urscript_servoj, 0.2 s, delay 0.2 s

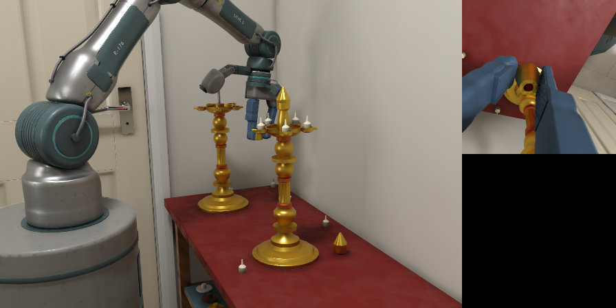R joints -23 37 83 1 70 -70, 563 235 235, -16 -5 -99, -99 -4 16, 27. Torso joints 127. Base. Camera -44 -1100 520, 36 90 -22, 92 -38 -3
servoj([-0.4062, 0.6440, 1.4484, 0.0218, 1.2139, -1.2209])
rq_move(179)
set_torso([0.127])
set_base([0.000, 0.000, 0.0000])

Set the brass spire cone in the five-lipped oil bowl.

servoj([-0.4776, 0.5435, 1.3215, 0.0480, 1.4277, -1.0573])
rq_move(203)
